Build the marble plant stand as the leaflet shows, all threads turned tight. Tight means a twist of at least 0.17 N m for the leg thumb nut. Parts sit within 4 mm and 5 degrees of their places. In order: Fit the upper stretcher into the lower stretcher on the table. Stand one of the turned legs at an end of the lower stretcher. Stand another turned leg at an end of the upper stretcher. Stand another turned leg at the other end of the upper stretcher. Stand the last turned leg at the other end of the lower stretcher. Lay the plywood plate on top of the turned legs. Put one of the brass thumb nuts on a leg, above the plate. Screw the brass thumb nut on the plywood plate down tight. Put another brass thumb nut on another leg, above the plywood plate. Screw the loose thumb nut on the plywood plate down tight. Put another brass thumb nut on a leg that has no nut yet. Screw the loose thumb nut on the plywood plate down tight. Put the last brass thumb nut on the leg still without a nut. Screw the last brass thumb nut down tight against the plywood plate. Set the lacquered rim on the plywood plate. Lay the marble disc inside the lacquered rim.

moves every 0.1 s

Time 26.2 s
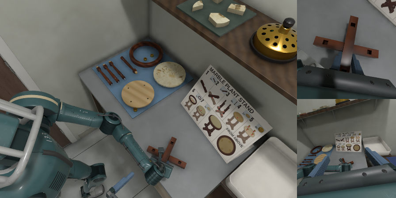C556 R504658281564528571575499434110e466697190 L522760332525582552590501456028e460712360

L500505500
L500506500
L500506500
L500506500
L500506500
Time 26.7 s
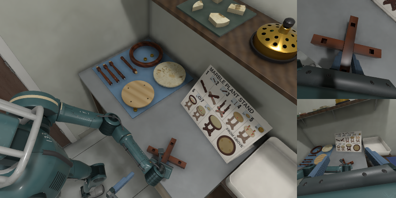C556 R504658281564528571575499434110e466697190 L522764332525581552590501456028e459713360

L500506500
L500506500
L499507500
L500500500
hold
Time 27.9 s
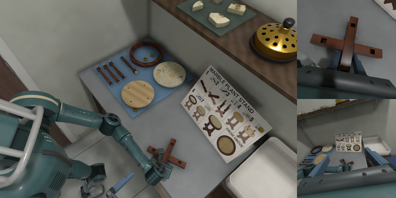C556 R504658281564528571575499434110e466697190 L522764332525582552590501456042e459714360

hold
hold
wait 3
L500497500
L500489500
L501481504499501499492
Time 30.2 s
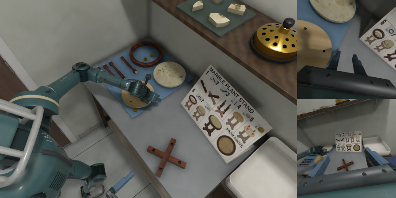C556 R504658281564528572575499434110e466697190 L512744416547583529577478440038e418700426

L467495556496487501500
L466495552497485502500
L463496551497483504500
L460497551497480505500
L455497553497476505500
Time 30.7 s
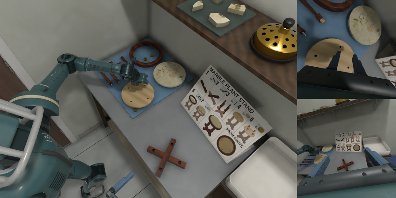C556 R504658281564528572575499434110e466697190 L493741444532587537593480468038e402691432

L452498552498474506500
L451499550499473507500
L453500546500474507500
L453502544501474507500
L451504544502472508500
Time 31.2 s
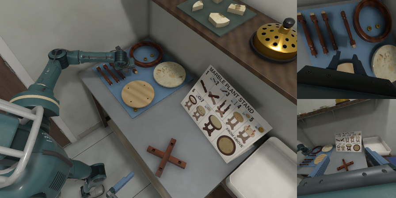C556 R504658281564528572575499434110e466697190 L470741466505590544599489511038e393685434

L449506547504469509500
L451510546506468509500
L457515540507471509500
L469520530506479507500e514509498
L482522519504487504500
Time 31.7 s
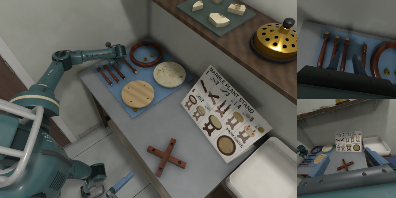C556 R504658281564528571575499434110e466697190 L446748488467583545581500559038e396688434

L493518509
L498513503501499501500
hold
hold
hold
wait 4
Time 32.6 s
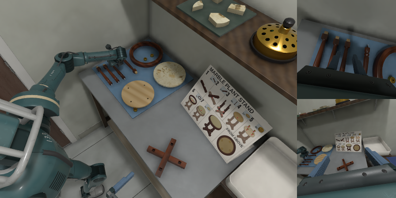C556 R504658281564528571575499434110e466697190 L445753490465582546579500561038e398690433

L499504502
L497509504
L495515506
L494519507500501500500
L495521505
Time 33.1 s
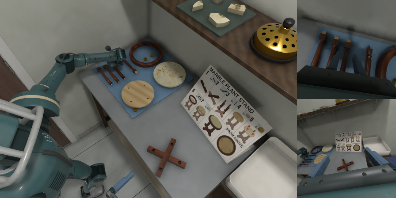C556 R504658281564528571575499434110e466697190 L443758492465582546579500561038e399692433

L498520503
L500514501
L500509500
hold
hold
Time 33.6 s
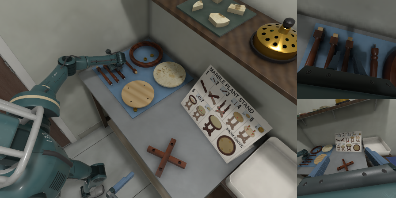C556 R504658281564528571575499434110e466697190 L443765493466582546580500560038e400695432

hold
L500500500500500500462
hold
hold
hold
hold
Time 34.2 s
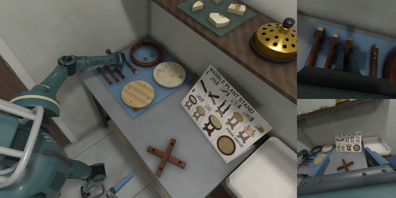C556 R504658281564528571575499434110e466697190 L443765493466582546580500560015e400695432

hold
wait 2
L500493500
L501485498500500499500
L507474491501500494500
L514468482503500487500
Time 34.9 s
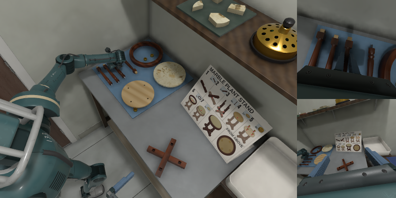C556 R504658281564528571575499434110e466697190 L444759491469583546580497560014e397692433

L523469467503500480500
L531474454502500474500
L536479445500499471500
L537483441497499470500
L537486439493499471500
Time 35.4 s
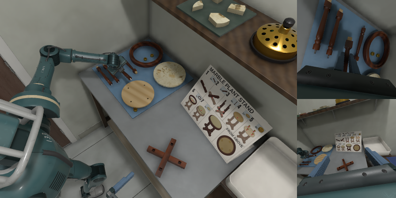C556 R504658281564528571575499434110e466697190 L459746468507587549569461561014e383679434

L538487438490500472500
L538489438487500474500
L538491437484500475500
L538492436482500477500
L538492434480501479500
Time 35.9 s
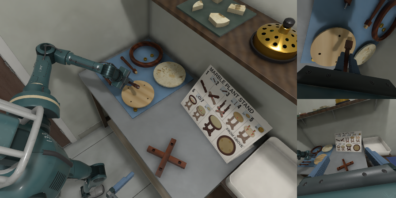C556 R504658281564528571575499434110e467697190 L479741435546584529546449573014e382677434

L537493435478502481500
L535494435477502484500
L534494436477503486500e519520499
L532494439478503489500
L532495439479504492500
